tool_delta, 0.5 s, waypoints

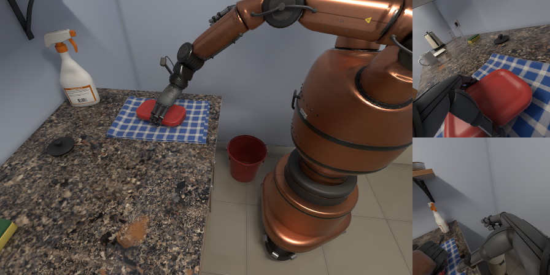R 44 263 811, -74 48 -46, -52 2 86, 81, tips 13 -10 103, 18 89 104, 3 90 105, -11 90 102. L -165 494 636, -34 92 17, 38 -3 93, 81, tips 12 15 101, 17 -94 101, 3 -93 103, -10 -94 99. Camera 521, -1 70 72, 100 1 0

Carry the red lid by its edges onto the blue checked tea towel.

R500500500 L497500508t499496501i500506502m500502500r500502501
